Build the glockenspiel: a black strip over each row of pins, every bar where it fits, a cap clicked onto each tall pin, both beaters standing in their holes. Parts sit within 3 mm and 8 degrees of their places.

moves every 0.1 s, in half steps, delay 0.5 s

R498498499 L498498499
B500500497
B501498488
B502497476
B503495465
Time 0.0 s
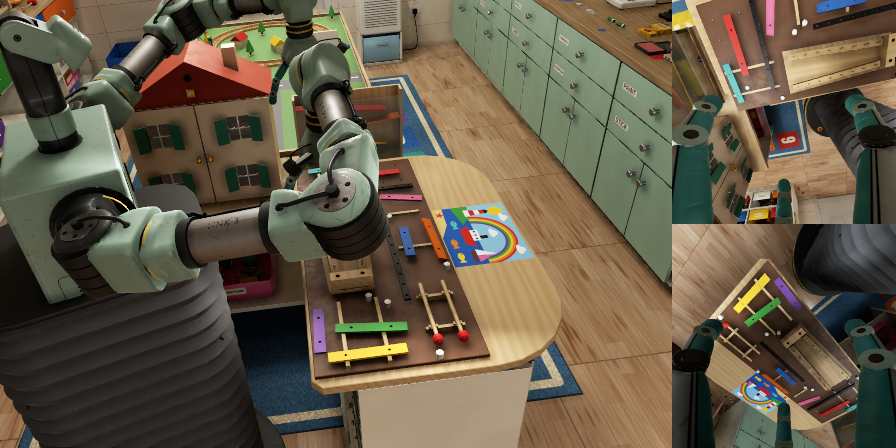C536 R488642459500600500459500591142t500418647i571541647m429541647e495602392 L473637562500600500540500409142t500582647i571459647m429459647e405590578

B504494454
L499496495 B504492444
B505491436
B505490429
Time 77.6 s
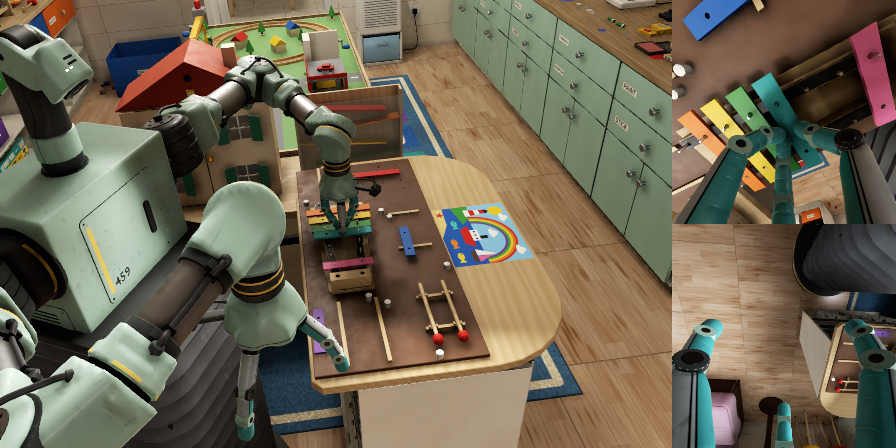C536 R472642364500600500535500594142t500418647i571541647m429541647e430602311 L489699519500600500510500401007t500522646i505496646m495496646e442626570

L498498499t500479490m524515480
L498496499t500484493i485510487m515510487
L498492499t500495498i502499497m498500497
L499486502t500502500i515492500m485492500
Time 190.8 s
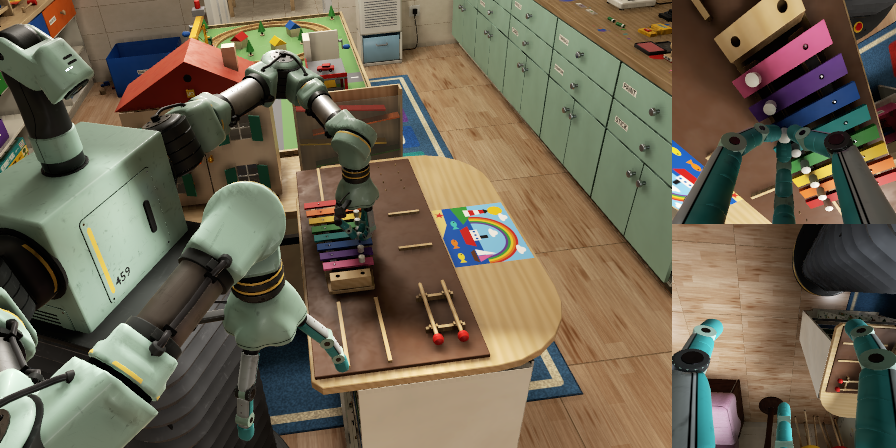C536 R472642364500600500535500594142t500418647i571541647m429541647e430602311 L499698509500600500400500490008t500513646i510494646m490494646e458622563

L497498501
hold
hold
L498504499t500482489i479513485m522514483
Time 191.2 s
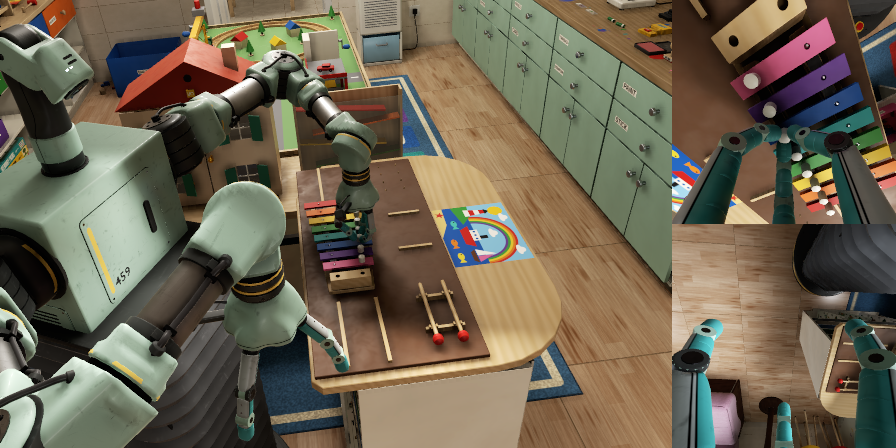C536 R472642364500600500535500594142t500418647i571541647m429541647e430602311 L499699509500600500400500490008t500513646i510494646m490494646e458622563

L498510499t500481488i477514483m524515481
L498516499
L497518501t500481489
L497518501
hold
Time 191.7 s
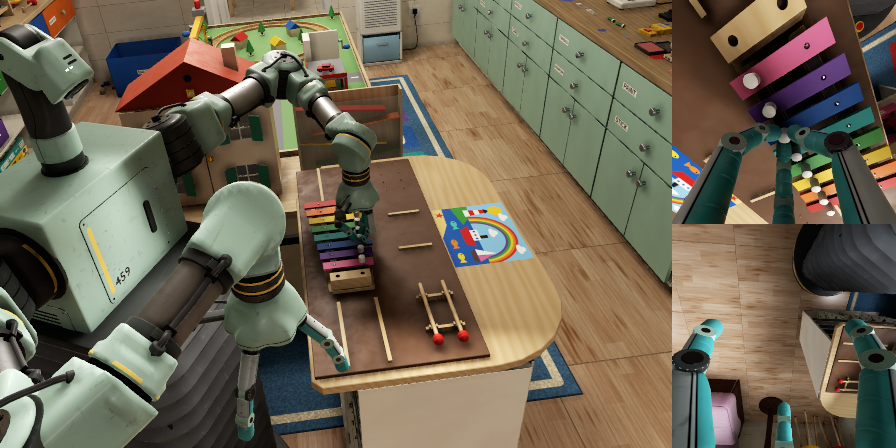C536 R472642364500600500535500594142t500418647i571541647m429541647e430602311 L499699509500600500400500490008t500513646i510494646m490494646e458622563

hold
Li476513483m524514482
hold
hold
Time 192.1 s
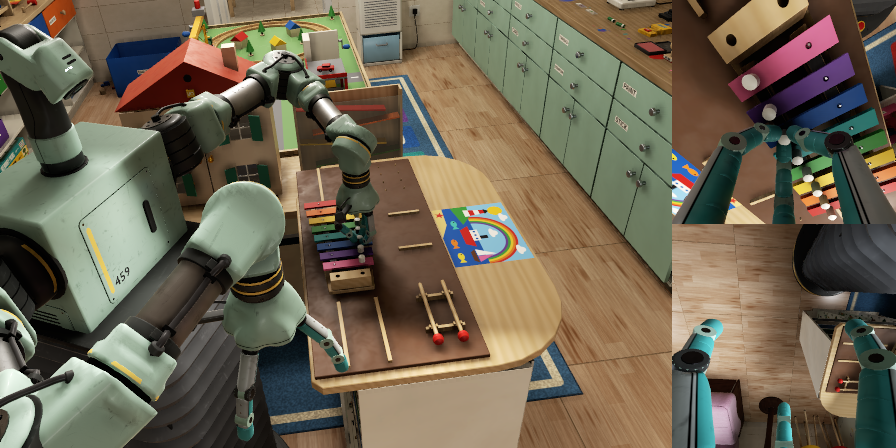C536 R472642364500600500535500594142t500418647i571541647m429541647e430602311 L499701508500600500400500490007t500512645i510495645m491494645e459622563

L497504501t500490495i487507492m513508492
L497496501t500500499i500501500m501500500
L497494501t500502500i501500500m499499500
L497492501t500502500i502499500m498499500
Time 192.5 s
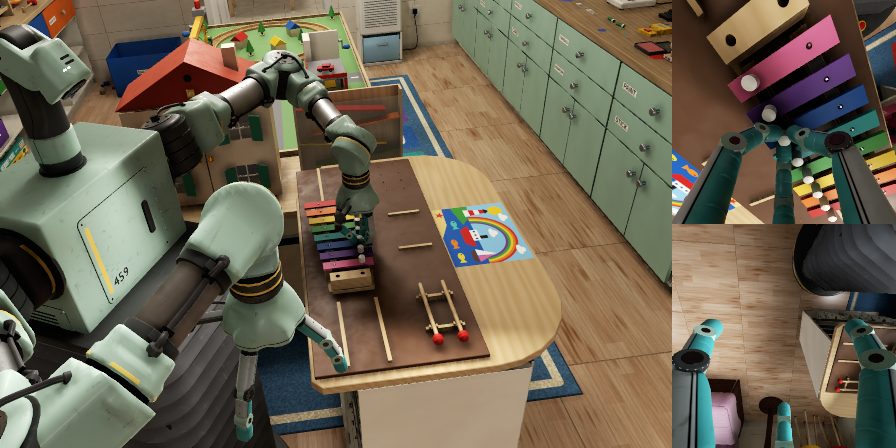C536 R472642364500600500535500594142t500418647i571541647m429541647e430603311 L499701508500600500401500490007t500512645i510495645m491494645e459622563

L497488501t500503500i503498500m497499500
L497482498t500508500i507495500m492495500
L503468488501498498500t500510501i509494501m491495501
L511456469501494498500t500507501
L530456436500476500500
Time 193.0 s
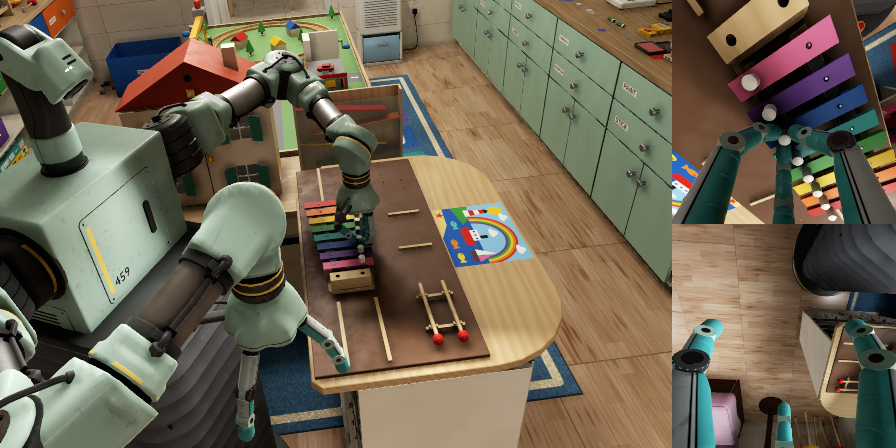C536 R472642364500600500535500594142t500418647i571541647m429541647e430603311 L499701508500600500400500490011t500514645i512494646m489493646e459622563

L543464405500456500500m498499500
L553478383500436500500
L558488374500424500500
L559494370498416499500
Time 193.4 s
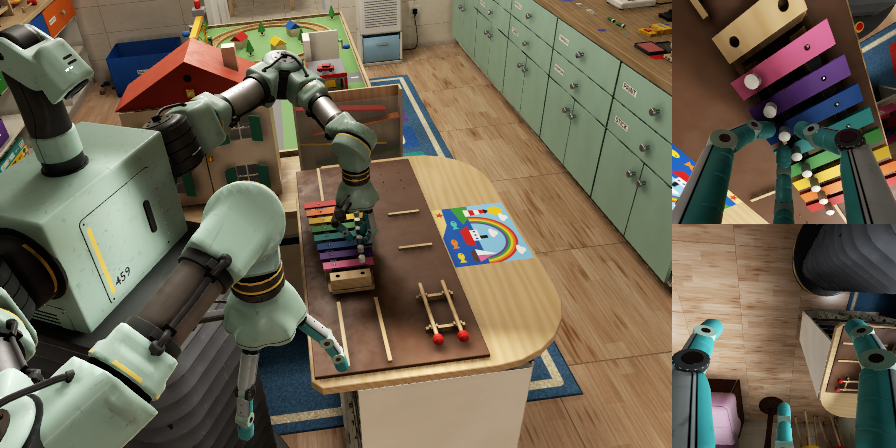C536 R472642364500600500535500594142t500418647i571541647m429541647e430602311 L499698508500600500401500490029t500523646i519489646m481489646e458622563

L559496370498412499500
L557498369498410499500e593500383
L560498368498410499500e586500374
L560498368501410498500e576508375
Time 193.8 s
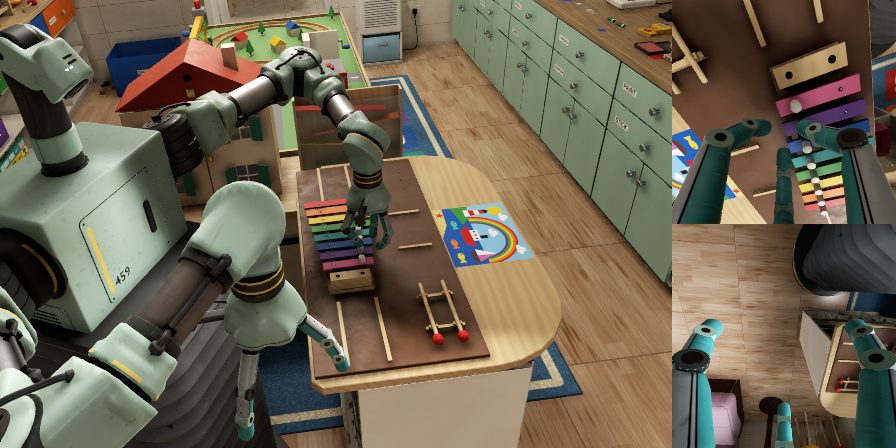C536 R472642364500600500535500594142t500418647i571541647m429541647e430602311 L506693494500600501406500467033t500525646i522488646m479488646e470618555

L560498368501412498500e569510369
L559498370501412498500e560518368
L558502372499412497500
L554522379499418497500
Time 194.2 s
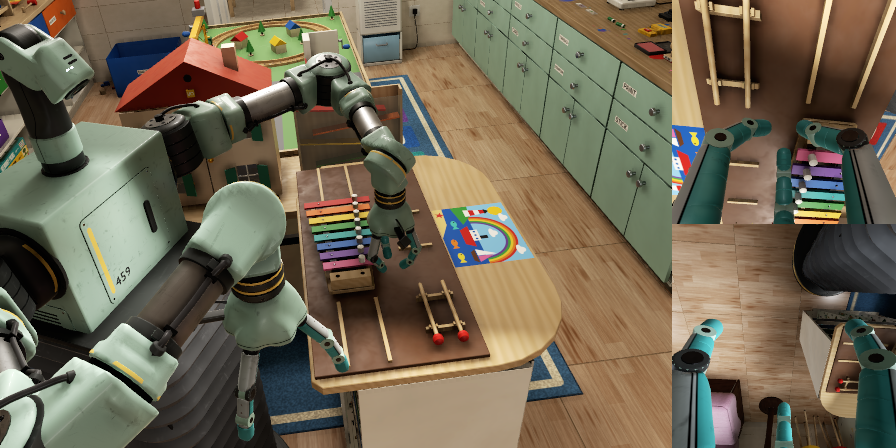C536 R472642364500600500535500594142t500418647i571541647m429541647e430602311 L516693474500600500431500428034t500525646i522488646m479487646e486617539

L547542393498430499500
L531556426498450499500
L518556457
L507540481
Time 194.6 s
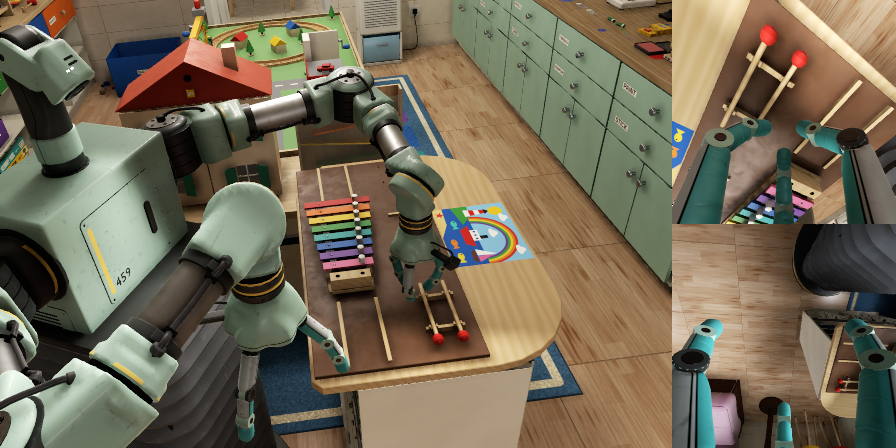C536 R472642364500600500535500594142t500418647i571541647m429541647e430602311 L526693454500600501472501404034t500525646i522488646m479487646e497617519

L501522494
hold
hold
hold
